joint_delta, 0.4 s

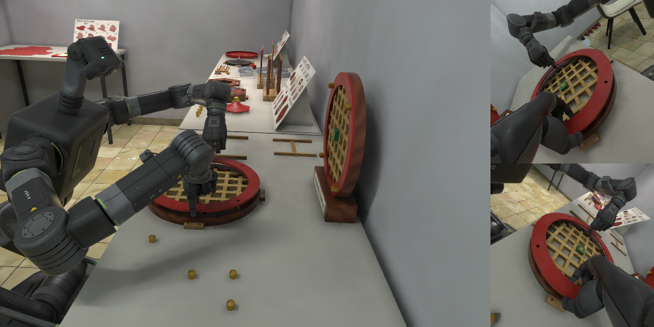R joints 106 55 -63 96 117 -88 -45, 528 -216 51, 0 0 -100, 0 100 0, 17, tips 15 24 124, 15 67 125, 7 45 63, -10 43 56, -22 42 51. L joints 116 41 -77 99 115 -74 -31, 528 82 52, 0 1 -100, 0 100 1, 16, tips 15 -26 124, 16 -69 125, 6 -44 63, -10 -42 56, -22 -41 51. Torso joints 72. Base. Camera 669 -1014 547, -2 91 -42, 100 4 4

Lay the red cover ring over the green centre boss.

R489502498503494509495485t501512498i501489497m500500500r500499500l500500500 L489503497504492508496485t501488497i501511498m500500500r500500500l500500500 B500500500
